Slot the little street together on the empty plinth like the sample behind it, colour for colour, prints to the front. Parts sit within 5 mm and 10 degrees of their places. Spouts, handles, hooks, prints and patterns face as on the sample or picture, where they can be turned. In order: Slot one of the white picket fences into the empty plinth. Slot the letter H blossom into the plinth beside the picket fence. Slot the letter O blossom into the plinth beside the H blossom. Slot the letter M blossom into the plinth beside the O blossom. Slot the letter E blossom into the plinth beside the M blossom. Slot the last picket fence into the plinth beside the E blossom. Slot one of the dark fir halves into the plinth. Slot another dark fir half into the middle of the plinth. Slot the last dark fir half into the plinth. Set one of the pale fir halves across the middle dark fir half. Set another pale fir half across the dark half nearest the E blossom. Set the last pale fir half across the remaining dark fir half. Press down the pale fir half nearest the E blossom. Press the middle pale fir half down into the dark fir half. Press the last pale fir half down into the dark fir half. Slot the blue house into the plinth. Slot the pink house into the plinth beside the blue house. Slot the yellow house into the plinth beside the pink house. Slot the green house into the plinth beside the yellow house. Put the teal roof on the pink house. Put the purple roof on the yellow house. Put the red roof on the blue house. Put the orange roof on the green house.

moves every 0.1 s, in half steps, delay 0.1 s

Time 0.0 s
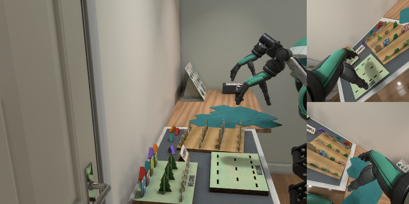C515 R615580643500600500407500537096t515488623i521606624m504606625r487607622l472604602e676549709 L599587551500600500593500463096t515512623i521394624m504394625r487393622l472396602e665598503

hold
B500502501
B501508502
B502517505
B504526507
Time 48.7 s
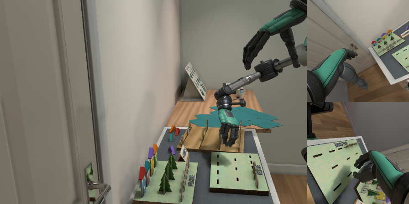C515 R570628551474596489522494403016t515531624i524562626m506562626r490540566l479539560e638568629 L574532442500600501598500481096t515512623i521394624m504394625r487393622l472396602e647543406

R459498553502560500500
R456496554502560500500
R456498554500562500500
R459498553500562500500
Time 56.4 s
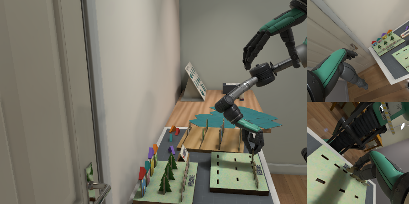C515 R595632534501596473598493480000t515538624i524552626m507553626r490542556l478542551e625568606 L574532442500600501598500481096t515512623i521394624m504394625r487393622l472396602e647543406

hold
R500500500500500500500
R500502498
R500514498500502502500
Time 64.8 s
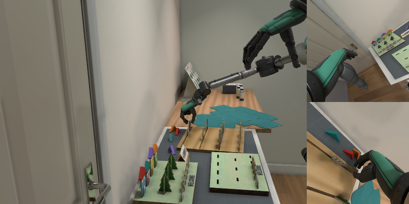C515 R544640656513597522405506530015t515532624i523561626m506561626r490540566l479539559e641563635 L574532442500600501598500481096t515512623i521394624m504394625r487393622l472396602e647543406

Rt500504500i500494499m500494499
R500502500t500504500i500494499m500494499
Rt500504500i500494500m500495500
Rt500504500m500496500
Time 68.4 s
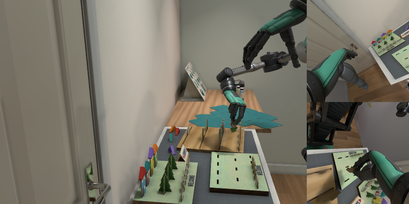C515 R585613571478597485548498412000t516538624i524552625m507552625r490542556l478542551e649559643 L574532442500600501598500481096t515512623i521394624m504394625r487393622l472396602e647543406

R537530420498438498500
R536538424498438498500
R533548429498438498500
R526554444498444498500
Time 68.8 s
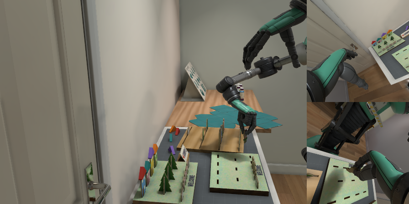C515 R594620553490596476584495446000t516538624i524552625m507552625r490542556l478542551e638564631 L574532442500600501598500481096t515512623i521394624m504394625r487393622l472396602e647543406

R517556459498450500500
R509548477498462500500
R504536491500474500500
R502520498500486500500
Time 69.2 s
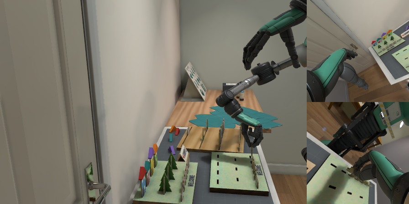C515 R597631545499596473597494476000t516538624i524552625m507552625r490542556l478542551e631569618 L574532442500600501598500481096t515512623i521394624m504394625r487393622l472396602e647543406

hold
hold
hold
hold
R500512500502500502500
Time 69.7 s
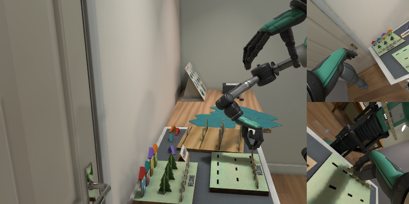C515 R597633545500596473598494480000t516538624i524552625m507552625r490542556l478542551e630570615 L574532442500600501598500481096t515512623i521394624m504394625r487393622l472396602e647543406

R498524498503500505500e498500498
R500524498
R498516498t503512496i498493497m499495498r500501499
R500512500500500502500
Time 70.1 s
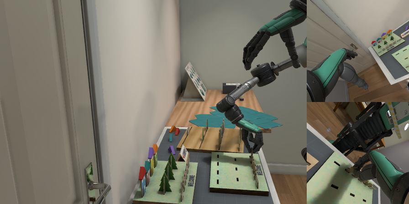C515 R597636545498597474598496480000t516538624i524552625m507552625r490542556l478542551e630570615 L574532442500600501598500481096t515512623i521394624m504394625r487393622l472396602e647544406

R500512500
R502512500
R500510500
hold
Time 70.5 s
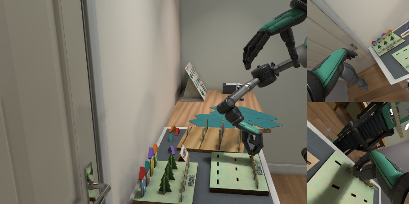C515 R597638545498596474598497480000t516538624i524552625m507552625r490543556l478542551e630571614 L574532442500600501598500481096t515512623i521394624m504394625r487393622l472396602e647543406

R500508502
hold
hold
R504508503496502501500t503515495i498493497m499494497
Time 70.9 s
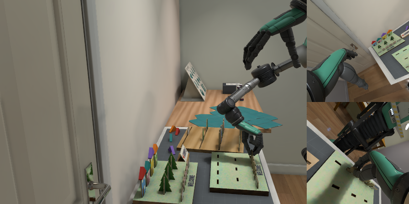C515 R597639545498596473598497480000t516538624i524552625m507552625r490543556l478542551e630571614 L574532442500600501598501481096t515512623i521394624m504394625r487393622l472396602e647543406

R506510501491502504500t504524490i497489495m499489494r500500501
R504514501t505528488i496487494m498488493
R502518500t505528487i496487494m498487493
R502522502r500500499
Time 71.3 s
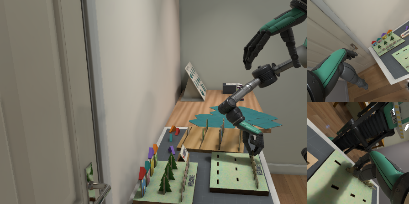C515 R598639544495595470598498479000t515539624i523552625m504552625r490543556l478542551e632572616 L574532442500600501598501481096t515512623i521394624m504394625r487393622l472396602e647543406

R500520500i498486493
R500520498
R500518498
R502518500
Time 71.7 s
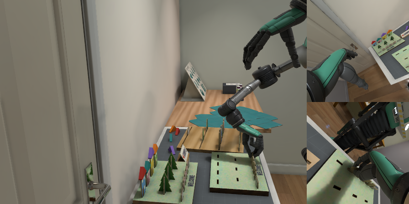C515 R598641545495595469598498479000t515538624i526551624m503551624r490543556l478541551e632573615 L574532442500600501598501481096t515512623i521394624m504394625r487393622l472396602e647543406

Rt503529487i493490496
hold
R500518500
R500516498t503522491i498491496m502490495
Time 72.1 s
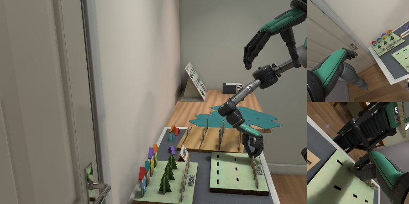C515 R598642545495595469598498479000t514538624i523551625m503551624r490543556l478541551e632573615 L574532442500600501598501481096t515512623i521394624m504394625r487393622l472396602e647543406

R501508496t502507498i501496498m501496498
R503500496t501499500i502500500m500499500
R500500498t500498500i501501500m499501500
R500500498t500498500i500502500m499502500
Rt500498500i500502500m499502500
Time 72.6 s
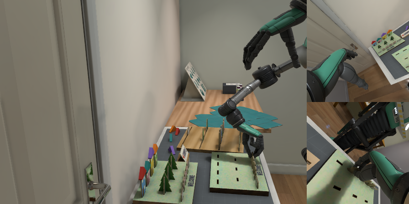C515 R598641545495595470598498479002t515536624i524553625m503553625r490543556l478541551e632573615 L574532442500600501598500481096t515512623i521394624m504394625r487393622l472396602e647544406

Rt500495500i500507500m500506500r500499501l500499501
Rt500495500i500507500m501507500r500497503l500499504
Rt500497500i500506500m503506500r500498506l500499503
R500498502m502504500r500499504l501499506
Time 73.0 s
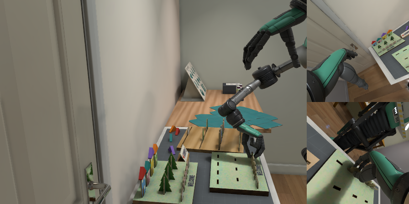C515 R598641544495595470598498479009t514533624i524557625m502557625r490542556l478541552e632573615 L574532442500600501598500481096t515512623i521394624m504394625r487393622l472396602e647543406

R500488502t501501500i500502500m502502500r500500503
R500474500500502500500m502501500r500500502l501499504
R500460502500512500500r500500502l500500502
R497452505502524498500r500500502e508480532
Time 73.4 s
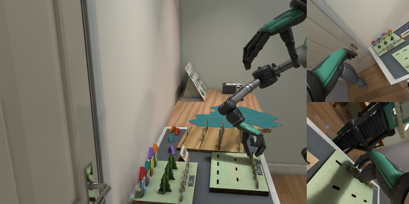C515 R598639544495595470598498479016t515531624i524562625m505562625r490540562l479539558e632572616 L574532442500600501598500481096t515512623i521394624m504394625r487393622l472396602e647543406

R490444518504540499500r500500502l500500501e517476548
R481442533504552499500r500500502e527474559
R473450550505560497500r500500502
R467460561505562497500
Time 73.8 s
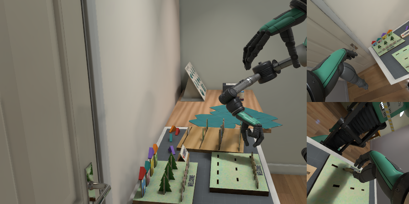C515 R596630547490596473591498459015t515532624i524562625m506562625r490540564l479539559e635568625 L574532442500600501598500481096t515512623i521394624m504394625r487393622l472396602e647543406

R464472566503562495500
R462480568503562495500
R460488567503562495500
R459492569503562496500e537480540
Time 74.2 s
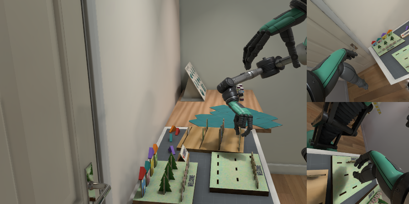C515 R588622561483597483561498421015t515532624i524562625m506562625r490540566l479539560e643564636 L574532442500600501598500481096t515512623i521394624m504394625r487393622l472396602e647543406

R459496569503562495500
R459498571503562495500
R459500569501562494500
R459504571501562494500
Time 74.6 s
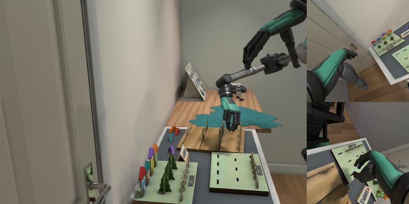C515 R580621574481598492527498404015t515532624i524562625m506562625r490540566l479539560e650561643 L574532442500600501598500481096t515512623i521394624m504394625r487393622l472396602e647543406

R457504571501562494500
R457506571501562496500
R459508569499564496500
R459510569499562496500e512488511
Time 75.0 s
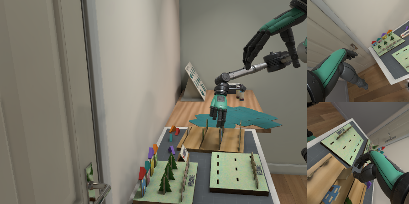C515 R571622590485599501478498403015t515532624i524562625m506562625r490540566l479539560e655560647 L574532442500600501598500481096t515512623i521394624m504394625r487393622l472396602e647543406

R459512569499562496500e507488507
R457512571499562496500e503490505
R459514571497562495500
R459514571496562497500
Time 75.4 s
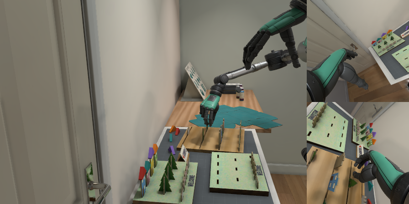C515 R562624605490599506438498421015t515532624i524562625m506562625r490540566l479539560e657558648 L574532442500600501598501481096t515512623i521394624m504394625r487393622l472396602e647543406

R459516569496564497500
R459516569496564497500
R459518569496562497500
R459520569494562499500
